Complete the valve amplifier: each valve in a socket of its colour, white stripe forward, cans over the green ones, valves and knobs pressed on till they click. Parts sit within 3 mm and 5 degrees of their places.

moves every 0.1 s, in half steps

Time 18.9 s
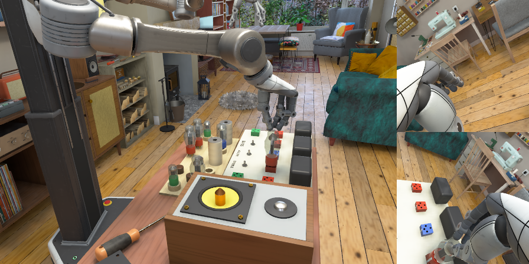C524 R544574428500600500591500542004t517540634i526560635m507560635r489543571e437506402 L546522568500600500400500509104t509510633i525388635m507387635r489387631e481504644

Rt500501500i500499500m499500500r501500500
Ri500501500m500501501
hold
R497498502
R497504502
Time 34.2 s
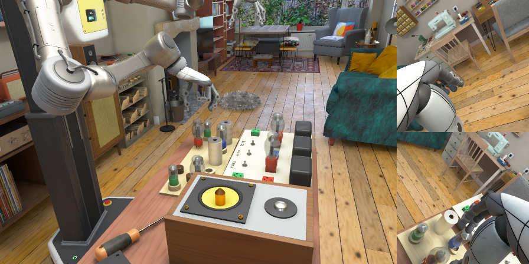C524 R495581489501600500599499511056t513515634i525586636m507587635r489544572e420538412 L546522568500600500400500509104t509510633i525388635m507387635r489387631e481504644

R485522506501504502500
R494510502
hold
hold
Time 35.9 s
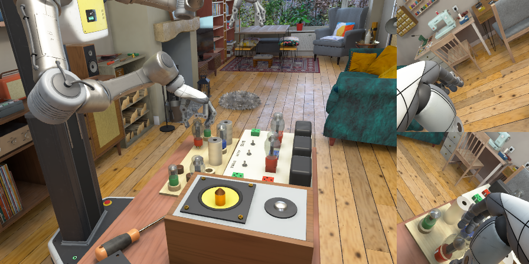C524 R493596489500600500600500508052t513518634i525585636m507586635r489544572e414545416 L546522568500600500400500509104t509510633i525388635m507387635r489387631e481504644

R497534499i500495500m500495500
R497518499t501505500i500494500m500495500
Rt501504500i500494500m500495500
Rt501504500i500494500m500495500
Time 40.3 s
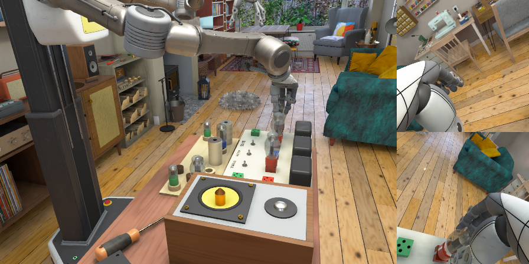C524 R562585481500600500562500578034t514526634i526576636m507575635r489546560e467513435 L546522568500600500400500509104t509510633i525388635m507387635r489387631e481504644

R496516498t501524493
R496516498t501524493
Rt501524493
Rt500524493
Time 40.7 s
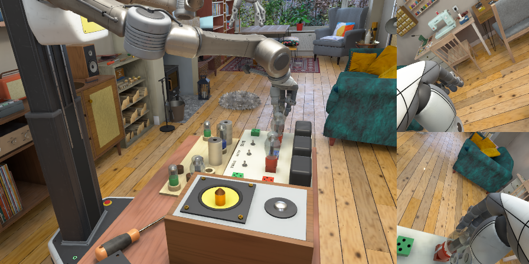C524 R563587481501600500562500578034t515526634i526576636m506575635r489546560e467514436 L546522568500600500400500509104t509510633i525388635m507387635r489387631e481504644

Rt500524493
Rt500518495i499489497m500492497
R494504499t500506499i500496499m500497499
R494502499t500499500i500501500m500501500
hold
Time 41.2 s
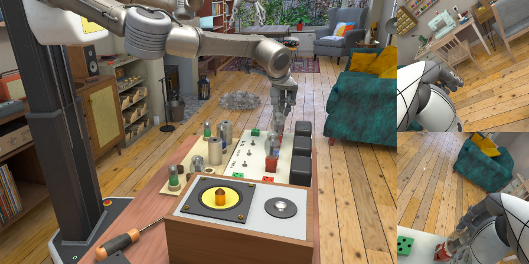C524 R563587481500600500562500578036t514524634i526577635m506576635r489546560e467514436 L546522568500600500400500509104t509510633i525388635m507387635r489387631e481504644

Ri500501500m500501500
R496498501t500499500i500501500m500501500
R496492501t500498500i500503500m500503500
R497470499t499494500i500506500m500507500r500499503
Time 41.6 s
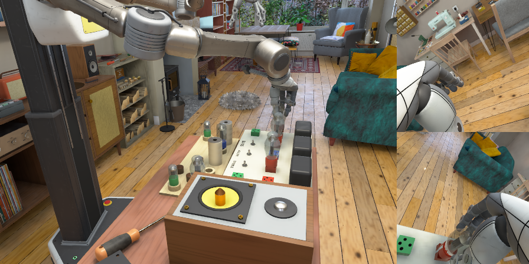C524 R562587481500600499562500578040t514523634i526579636m506578635r489546560e467514436 L546522568500600500400500509104t509510633i525388635m507387635r489387631e481504644

R498446501t500502500i500497500m500499500r500497511e508470490
R498436501t501507500i500491500m500493500r500498510
R498440501t502511500i500488500m500489500
R497462499t502511500i500489500m500489500
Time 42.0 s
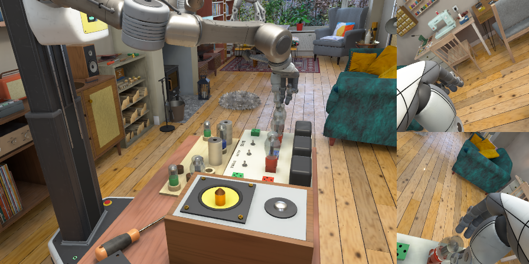C524 R563575481500600499562500578030t515528634i526573636m506574635r489544571e467508432 L546522568500600500400500509104t509510633i525388635m507387635r489387631e481504644

Rt502510500i500489499m500489500
Rt501509500i500493499m500490500
Rt500503500i500495500m500495500
Rt500503500m500497500
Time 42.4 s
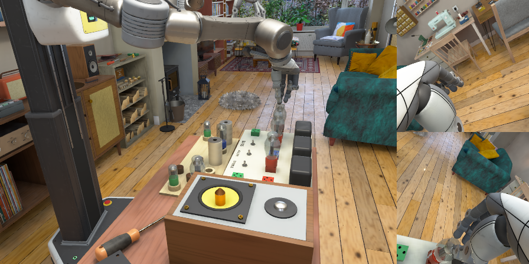C524 R563574481500600499562500578008t517538634i526563635m506562635r489544571e467507431 L546522568500600500400500509104t509510633i525388635m507387635r489387631e481504644

Rt500505498i499497499m500497499
Rt500501500i499499500m500499500
Rt500501500i500499500
Rt500506498i499496499m500497498r500500498
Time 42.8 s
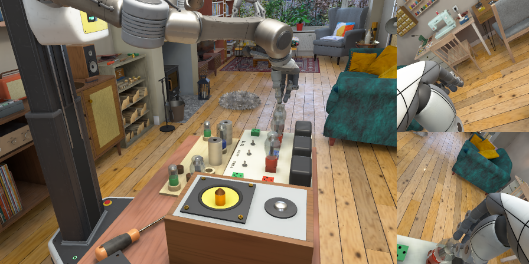C524 R563574481500600499562500578003t517541634i525560635m506560635r489544571e467507431 L546522568500600500400500509104t509510633i525388635m507387635r489387631e481504644

Rt500499500i501500500m500501500r500499500
Rt500498501i500501501r500500501
hold
Ri500501500
R498500501
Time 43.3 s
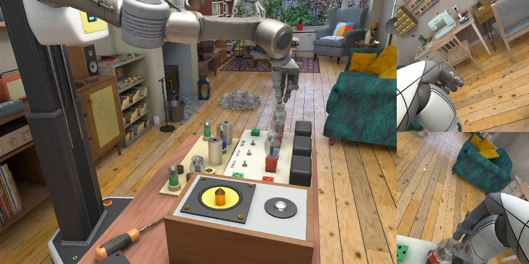C524 R563574481500600499562500578004t517540634i525560636m506561635r489544572e467507431 L546522568500600500400500509104t509510633i525388635m507387635r489387631e481504644

R497504499
R496508501
R496512501
R496516501
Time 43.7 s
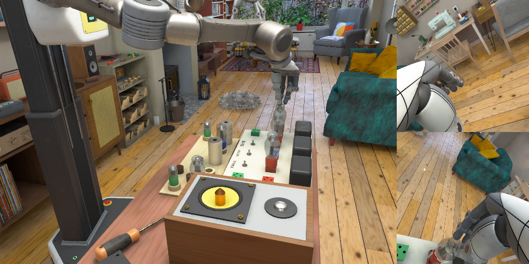C524 R563575481500600499562500578005t517540634i526561635m506561635r489544572e467508432 L546522568500600500400500509104t509510633i525388635m507387635r489387631e481504644

R493522500
R493528500
R494534499t500502500i500499500m501500502
R494534499
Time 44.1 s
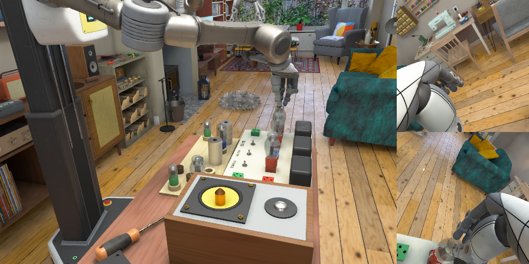C524 R563577481501600500562499578006t517539635i526561635m506561634r489544572e467509433 L546522568500600500400500509104t509510633i525388635m507387635r489387631e481504644

Rt500505499i499498500m500501501r500500499
R489532498t501509498i499497499m500499500r500500497
Rt501507498m500499500r500500497
Rt501506498m500499500r500500497
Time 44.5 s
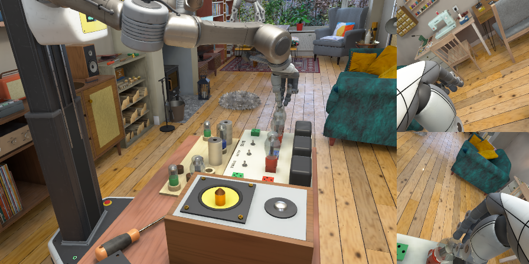C524 R563577481502600499562499578006t517539635i526562636m506561634r489544569e467509433 L545522568500600500400500509104t509510633i525388635m507387635r489387631e481504644

R490528500t500504499i500498499
R492510498t500502500i500499500m500500501r500500501
R492490498t500499500i500501500m500501500
R476482500501506502500t500498500i500502500m500501500
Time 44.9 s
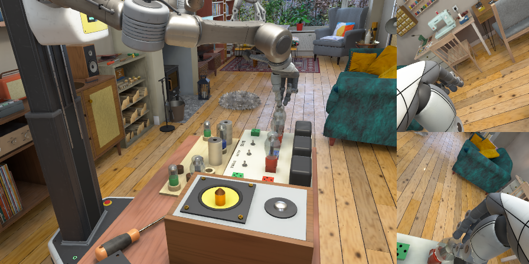C524 R562577481500600499562500578006t517540634i526562636m506562634r489544569e467509432 L546522568499600500400499509104t509510633i525388635m507387635r489387631e481504644

R451476500500512500500t500497500m500502500e470490450
R421482498500518500500t499495500i500505500m500506501r500500501
R400492499500524500500t499493500i500507500m500509501r500500502
R391504500501526502500t499491500i500510500m500511501
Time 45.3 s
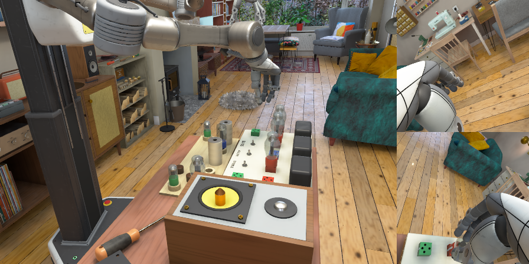C524 R545573481501600499574500568020t516533634i526569636m506570635r489544571e456509418 L546522568500600500400500509104t509510633i525388635m507387635r489387631e481504644

R392510502503526501500t498490500i500510500m500512501
R393516500501526502500t498489500i500511500m500512500
R395524499501526502500m500507500
R406538501500524500500
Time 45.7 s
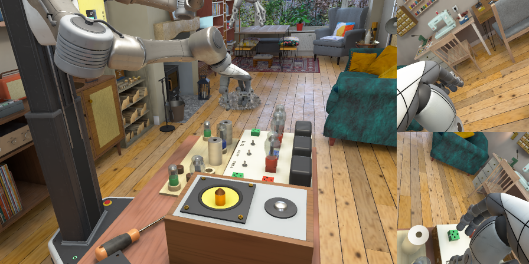C524 R525576481500600500584500554043t514522634i526580636m506582635r489544571e438517408 L546522568499600500400500509104t509510633i525388635m507387635r489387631e481504644

R423548502500522500500m500499500
R452546501499518503500
R478538500499512503500
R493522500
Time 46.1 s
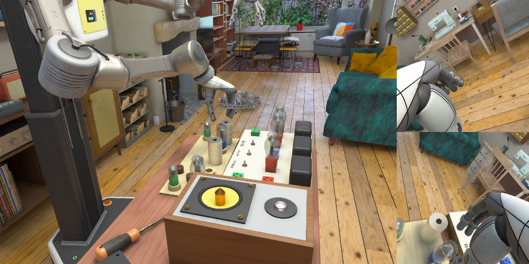C524 R514586481500600500591500542045t514520634i526581636m506581635r489544571e429527408 L546522568500600500400500509104t509510633i525388635m507387635r489387631e481504644

hold
hold
hold
R498514501499498498500
